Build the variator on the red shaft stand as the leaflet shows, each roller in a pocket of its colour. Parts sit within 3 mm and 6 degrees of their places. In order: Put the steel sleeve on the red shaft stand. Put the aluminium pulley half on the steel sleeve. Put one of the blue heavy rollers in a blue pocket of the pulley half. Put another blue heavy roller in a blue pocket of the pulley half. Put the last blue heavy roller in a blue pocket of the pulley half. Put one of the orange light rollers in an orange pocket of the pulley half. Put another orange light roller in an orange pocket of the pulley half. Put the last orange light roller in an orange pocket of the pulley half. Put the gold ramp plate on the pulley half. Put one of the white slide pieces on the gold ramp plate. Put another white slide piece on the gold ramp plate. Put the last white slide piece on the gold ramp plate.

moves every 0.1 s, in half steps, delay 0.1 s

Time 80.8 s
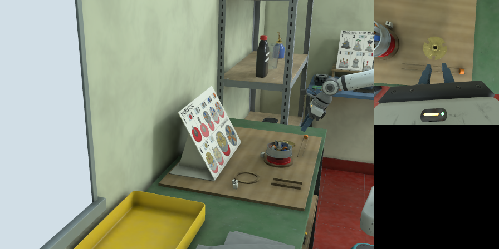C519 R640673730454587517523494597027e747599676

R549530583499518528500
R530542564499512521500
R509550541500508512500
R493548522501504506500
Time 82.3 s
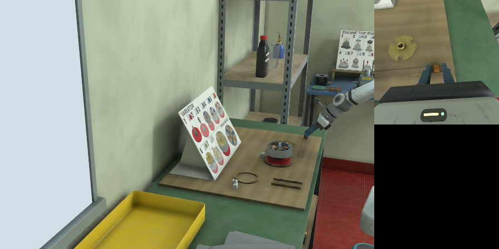C519 R647688748440577523535500594027e741598677

hold
R500500500500500500496
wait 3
R500482500498502499500
R498466496
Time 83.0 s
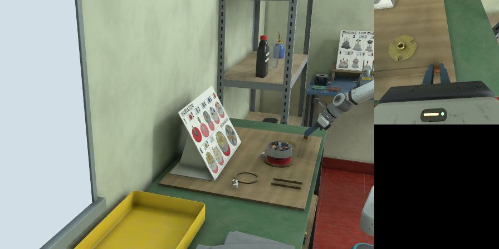C519 R647688748441577523535500593014e741598677

R493454489492508497500
R485450479483516497500
R477452469480522494500
R474460460480524494500
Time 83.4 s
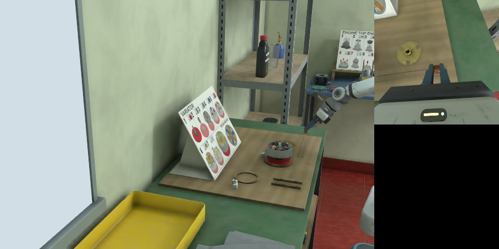C519 R645678744444580521544506590014e745598675

R467466451478526493500
R464472444477528492500
R461478442477530492500
R460482439477530492500
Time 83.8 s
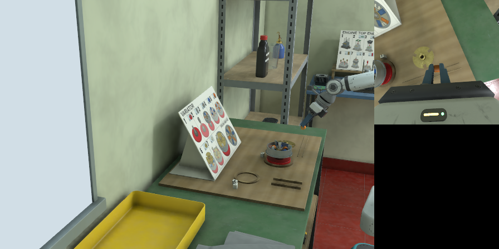C519 R639672735452586519559515579014e745598677

R460484439477532492500
R460484439479532492500
R460484439479532492500
R460484439480532490500
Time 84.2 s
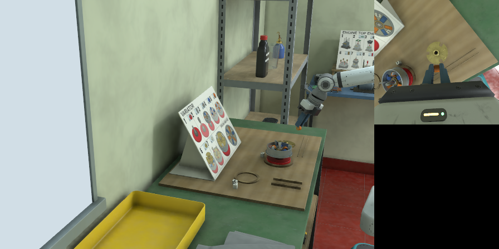C519 R629667720464592515579522557014e737598683

R460484439482532491500
R459484441482532491500
R462484440483534489500
R460484439486534489500
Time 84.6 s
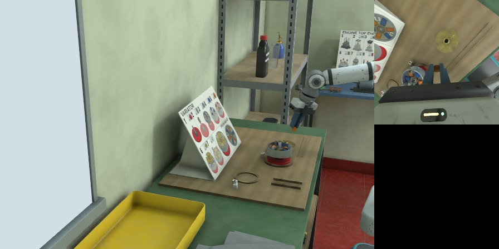C519 R620664707474596511592521532014e725598685

R460484439486534489500
R460484439486534489500
R460488439489534488500
R460492439489534488500
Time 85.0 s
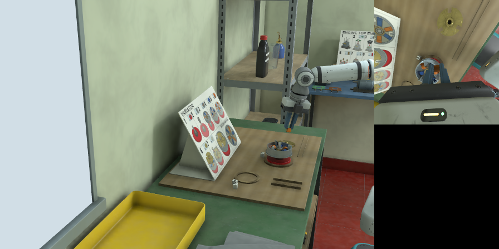C519 R612661696484598507598516508014e715600684

R459502441489534488500
R461514442491534487500
R467534451491532487500
R478548464493530489500
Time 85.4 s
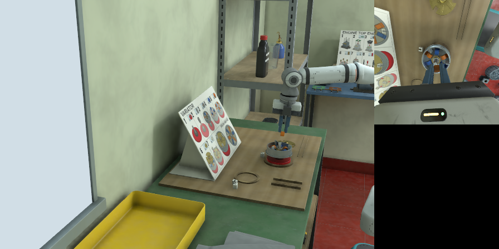C519 R603661682495600503598506481014e700604682

R488550481495520492500
R495542492498510496500
R498524499
hold
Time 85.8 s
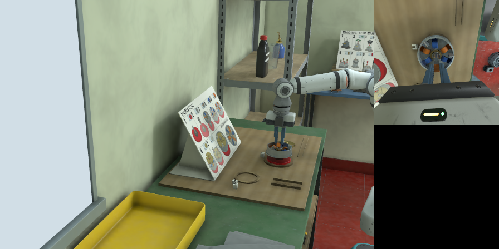C519 R600672677502600500594498465014e692607681

hold
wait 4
R500502500
R500506500
R501510498
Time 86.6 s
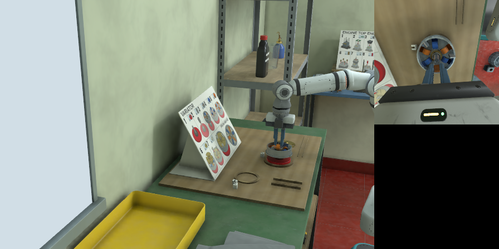C519 R600673677501600500594499465014e692607681

R501510498
R500510500
R499510502
R500510500
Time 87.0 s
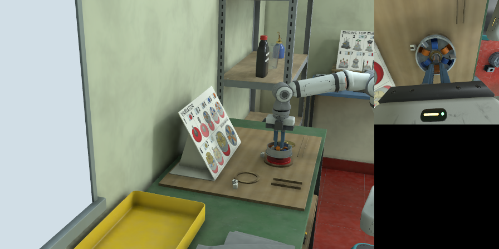C519 R600675677502600500594499465014e692607681

R502510501
R502510501
R500506500
R498504499
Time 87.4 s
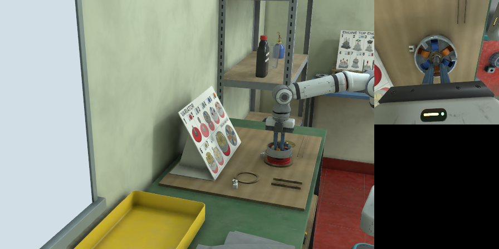C519 R600677677502600500594499465014e692607681

hold
R500500500
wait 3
R500500500502500501510
R500500500502500501504
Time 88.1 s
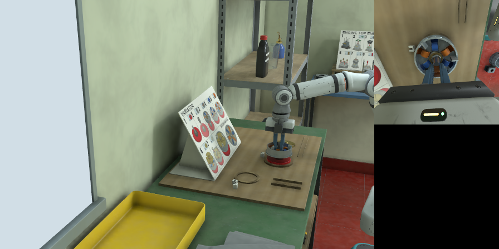C519 R600678677501600500594499465014e692607681

hold
hold
hold
hold
R500484500
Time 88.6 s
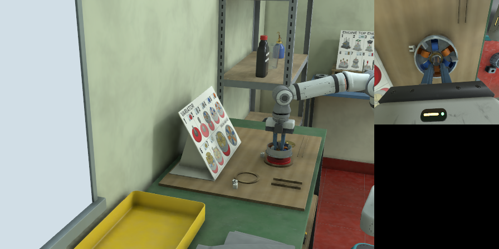C519 R600678677501600501594499465018e692607681

R502466501
R502448504499504502500
R505440510497508505500
R512454529494516513500
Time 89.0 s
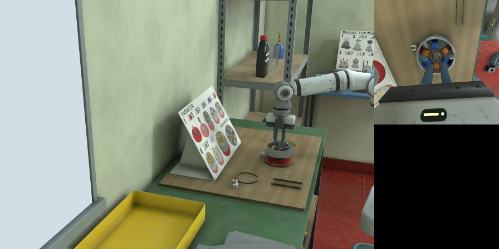C519 R600669678500600500593500463018e694606682

R521476549493524519524
R525494561491528522500
R527508562488528523500
R527516562486528522500
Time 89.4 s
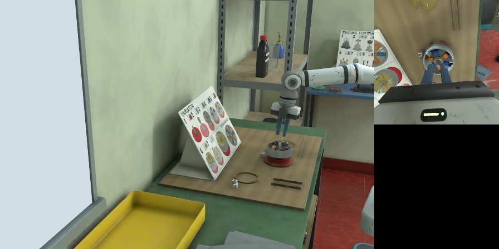C519 R604665687487599496586509449023e705602685

R525516561486528522500
R524518563486528522500
R525518561484528521500
R525518561483528520500
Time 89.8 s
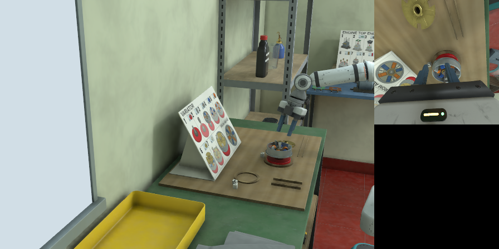C519 R610669702467594489568516429042e721599687

R525518561481526519500
R525518561481526519500
R525518561479526518500
R524520560478524519500
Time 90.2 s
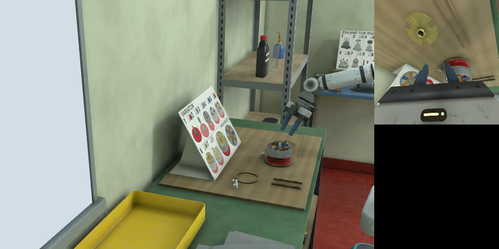C519 R616673716451586484550513414042e727598687

R522528559477522518500
R515536552478522517500
R507540542479520515500
R499540523486512510500
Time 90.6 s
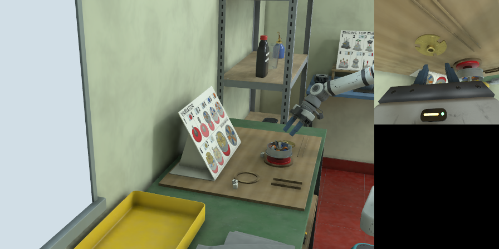C519 R620680727437575480533503406042e726598690

R495534508492506505500
R494520501
R498506499
R499500497
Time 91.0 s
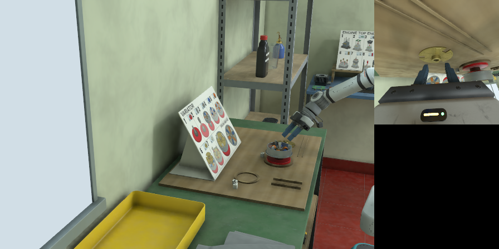C519 R619686730433571478529498404042e723599692

hold
hold
hold
hold
R496510500
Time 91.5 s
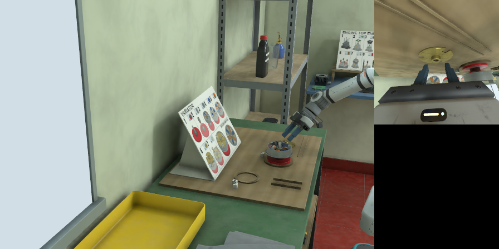C519 R619686729433571479529499404042e723599692

R492520497502500501500
R492524497
R494518498
R496512500
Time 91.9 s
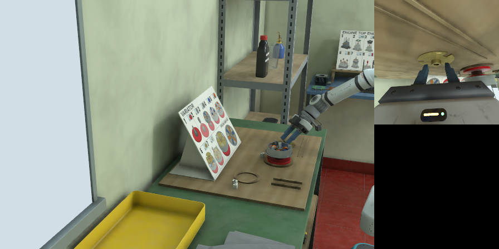C519 R618690729433571479529500404042e721599693

hold
hold
R500500500
hold
hold
R500500500500500500478
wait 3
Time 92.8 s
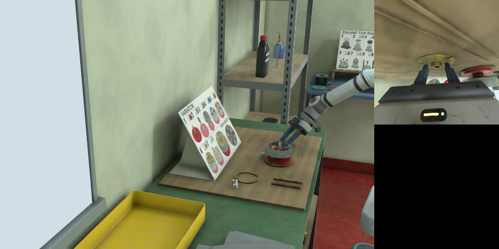C519 R617691729433571479529499404042e720599694

hold
hold
hold
hold
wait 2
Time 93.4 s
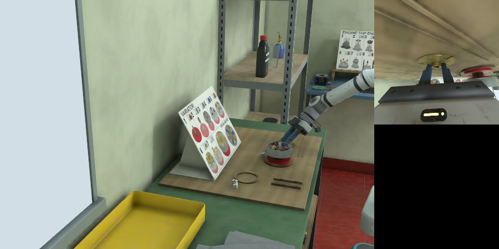C519 R617691729433571479529499404025e720599694

hold
R500500500500500500493
R500500500500500500504
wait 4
R500482500
R498462496
R494434480500498500500
R486418458500496500500
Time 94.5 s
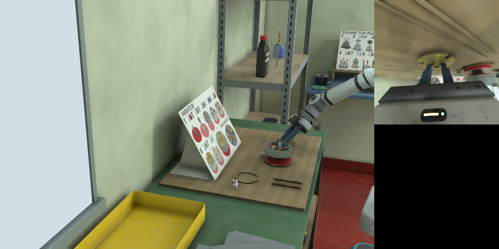C519 R617685728433571479529499404025e724599691

R478424434500496500500
R469442414500496500500
R466452405499496502500
R466458400499496502500
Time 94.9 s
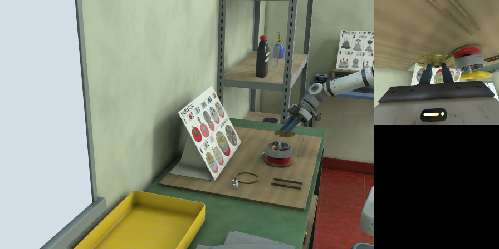C519 R611671713434572478532500405025e729598686

R466458400499496502500
R466464400500494500500
R467480406
R470498417497496501500
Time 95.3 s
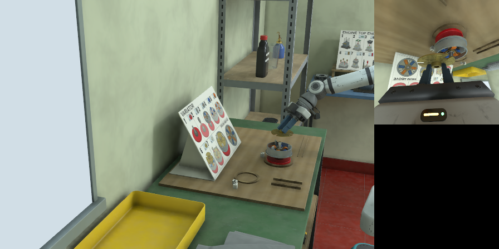C519 R603663691435572476535500406025e730598684

R481518448
R494528480
R500522496
hold
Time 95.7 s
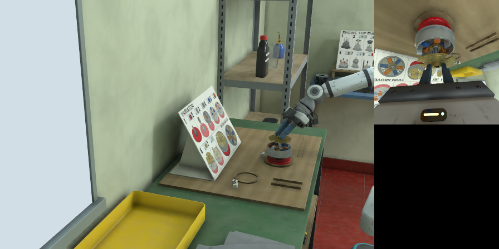C519 R600667681435571474536499407025e727598684

hold
R499500502
hold
hold
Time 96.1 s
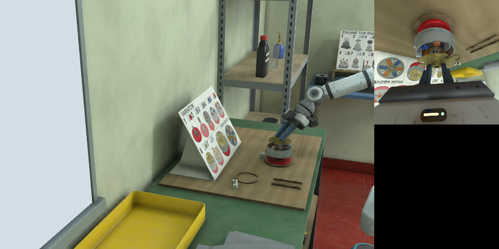C519 R600667681435571474536499407025e727598684

hold
R500500500502500501500
R500504500
R500508500
R502510501
R502510501
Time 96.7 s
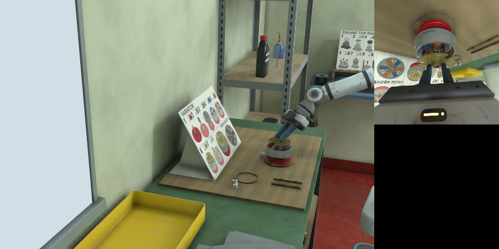C519 R600668681435571475536500407025e727598684

R500510500
R500510500
R500512500
R500510500
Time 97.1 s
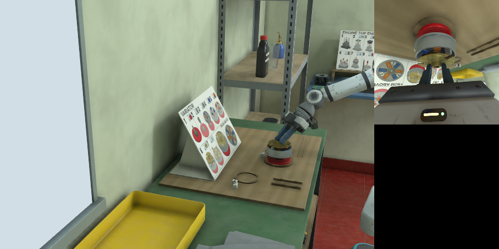C519 R600671681435571474536500407025e726598684

R500510500
R500510500
R500510500
R499510502
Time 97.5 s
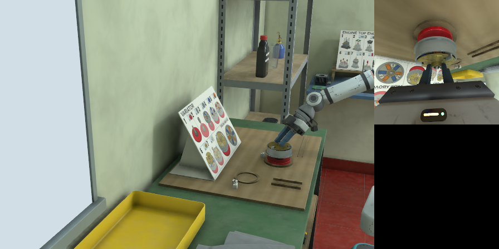C519 R600674681435571474536500407025e725598684

R499508502
hold
R500502500
hold
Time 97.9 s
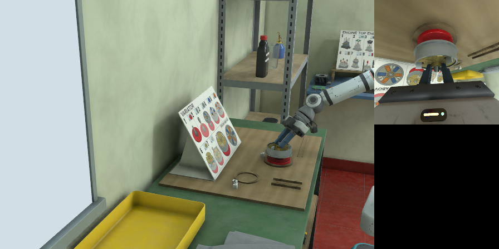C519 R600675681435571474537500407025e725598685

hold
hold
hold
R499502502501498498510
R499502502501498498508
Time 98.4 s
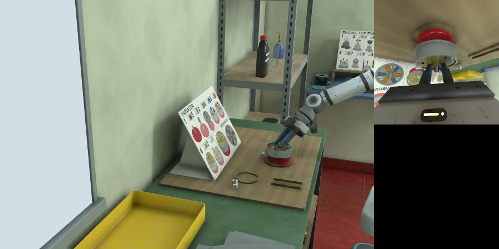C519 R600675681435571474537500407025e724598685

R499502502500500500500
hold
hold
hold
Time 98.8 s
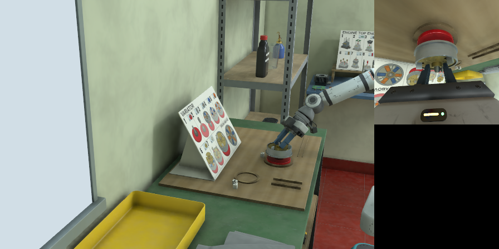C519 R600675681435571474537500407033e724598685

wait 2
R508486503
R514468504
R503450488500494500500
R482448465501486498500
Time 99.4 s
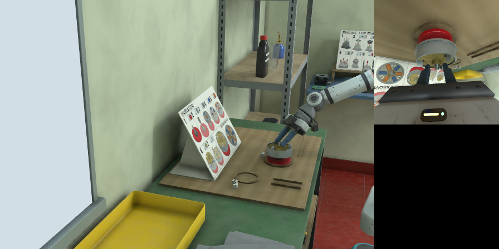C519 R602670682435571474538500407033e727598684

R454472442500480496500
R430496427499476497500
R419512423498474499500
R419514423499474502500
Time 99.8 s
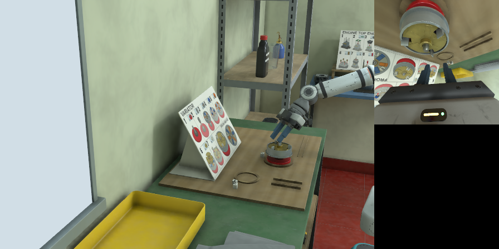C519 R590666669442573464552499414033e712600684

R419514423498474503500
R419516423496474502500
R421516424496474502500
R420516421495474504500
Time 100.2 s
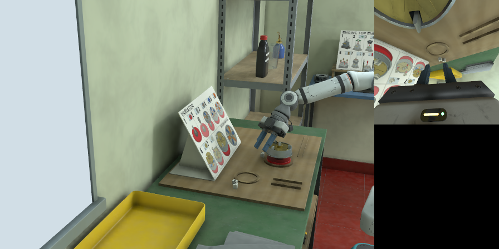C519 R572670652449572453567499426033e691608682

R422524422494476506500
R426534427494476506500
R437548434496478507500
R450562445496480507500
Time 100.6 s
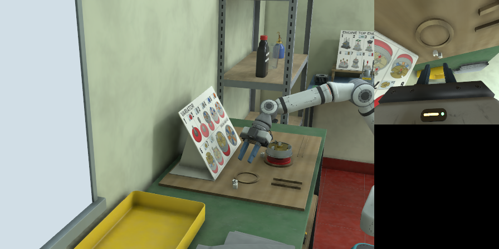C519 R556676636457569442580499440033e671621677

R468560461495488504500
R481550478496496502500
R493530489
R495520492
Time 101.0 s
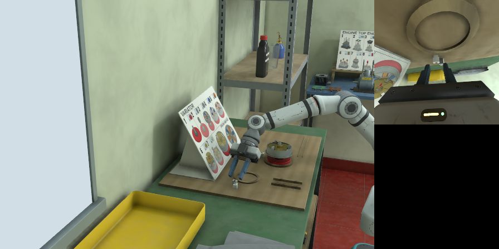C519 R550688628460567437584499446033e663628675

hold
R500504500
hold
hold
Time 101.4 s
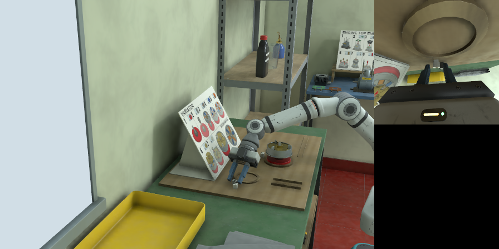C519 R549690628460566437584499446033e663628675

hold
R500498500500500500479
hold
R500500500
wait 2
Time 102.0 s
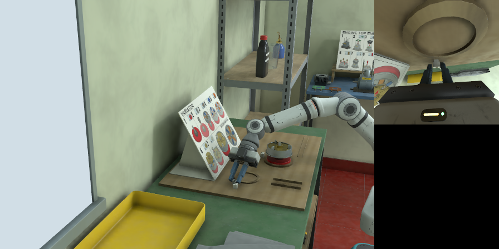C519 R549690627460566437584499446017e663628675

hold
hold
R500500500500500500494
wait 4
R502482501
R504462505500502500500
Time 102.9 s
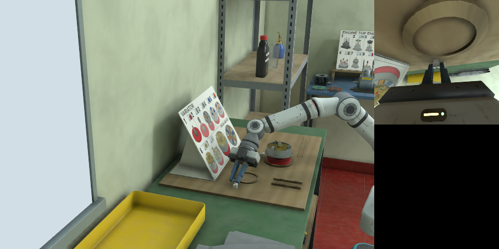C519 R549689628460566437584499446016e663628675

R519440522500506500500
R536428540501510498500
R556438561503514499500
R567460573503514499500
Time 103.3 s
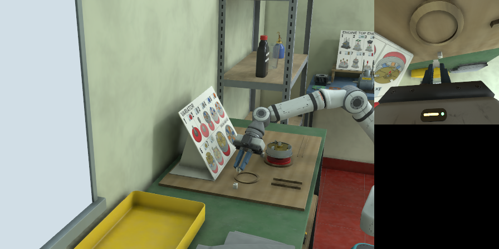C519 R556676636456567440580500440016e674618678

R573472579500514500500
R573478579500514500500
R575480580501514498500
R575480580501514498500
